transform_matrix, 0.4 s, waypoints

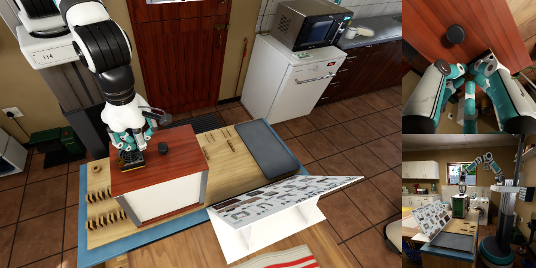R 618 64 349, -1 0 -100, -30 -95 0, 17, tips 0 -17 146, 15 -7 146, 11 12 147, -8 14 146, -17 -3 146. Base. Camera 966 10 757, -51 39 -76, 57 82 4
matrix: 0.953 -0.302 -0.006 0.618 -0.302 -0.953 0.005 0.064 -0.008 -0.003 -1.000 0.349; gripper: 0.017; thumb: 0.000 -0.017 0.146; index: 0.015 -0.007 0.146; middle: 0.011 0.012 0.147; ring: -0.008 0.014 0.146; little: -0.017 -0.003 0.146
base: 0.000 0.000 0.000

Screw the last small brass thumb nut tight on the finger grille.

matrix: 0.422 -0.907 -0.001 0.618 -0.907 -0.422 -0.001 0.064 0.000 0.001 -1.000 0.350; gripper: 0.002; thumb: 0.000 -0.009 0.142; index: 0.005 0.002 0.140; middle: 0.001 0.004 0.140; ring: -0.006 0.002 0.140; little: -0.004 -0.006 0.140
base: 0.000 -0.001 0.001
